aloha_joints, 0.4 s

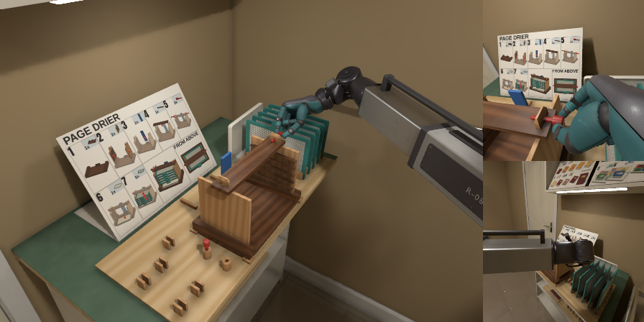R joints 30 92 183 55 -81 -22, 724 -166 206, -6 71 -70, 100 8 0, 0, tips 15 40 121, 16 65 122, 7 32 70, -8 28 65, -17 31 57. Torso joints 661. Base. Camera 250 539 695, 54 -61 -57, -74 -67 2
[0.516, 1.608, 0.183, 0.957, -1.414, -0.380, 0.00, 0.015, 0.040, 0.121, 0.016, 0.065, 0.122, 0.007, 0.032, 0.070, -0.008, 0.028, 0.065, -0.017, 0.031, 0.057, 0.661, 0.000, 0.000, 0.000]

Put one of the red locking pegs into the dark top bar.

[0.511, 1.608, 0.180, 0.956, -1.410, -0.377, 0.00, 0.016, 0.043, 0.120, 0.016, 0.063, 0.122, 0.007, 0.032, 0.070, -0.008, 0.028, 0.064, -0.016, 0.031, 0.057, 0.661, 0.000, 0.000, 0.000]
